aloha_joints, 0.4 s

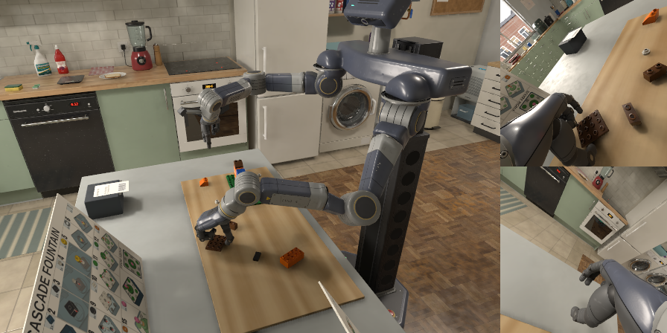R joints 31 87 -87 68 57 -115 125, 563 -299 130, -1 0 -100, -9 -100 0, 50, tips 15 14 124, 24 79 126, 7 79 125, -10 40 66, -21 39 59. L joints 29 54 -49 62 51 -67 -20, 647 177 24, -1 0 -100, -83 55 1, 42, tips 15 -7 118, 15 -86 119, 6 -43 74, -10 -40 66, -21 -39 60. Torso joints 565. Base. Camera 767 972 699, -25 -84 -47, -95 30 -3
[0.499, 0.946, -0.857, 1.088, 0.888, -1.163, -0.355, 0.44, 0.015, -0.007, 0.118, 0.015, -0.086, 0.119, 0.006, -0.043, 0.074, -0.010, -0.040, 0.066, -0.021, -0.039, 0.060, 0.534, 1.520, -1.520, 1.179, 0.989, -2.015, 2.178, 0.52, 0.015, 0.014, 0.124, 0.024, 0.079, 0.126, 0.007, 0.079, 0.125, -0.010, 0.040, 0.066, -0.021, 0.039, 0.059, 0.565, 0.000, 0.000, 0.000]

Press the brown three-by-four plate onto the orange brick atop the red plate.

[0.501, 0.929, -0.863, 1.099, 0.870, -1.154, -0.340, 0.36, 0.015, -0.012, 0.111, 0.015, -0.081, 0.111, 0.006, -0.044, 0.073, -0.010, -0.040, 0.066, -0.021, -0.039, 0.060, 0.533, 1.520, -1.520, 1.178, 0.989, -2.014, 2.178, 0.52, 0.015, 0.014, 0.124, 0.024, 0.079, 0.126, 0.007, 0.079, 0.125, -0.010, 0.040, 0.066, -0.021, 0.039, 0.058, 0.565, 0.000, 0.000, 0.000]
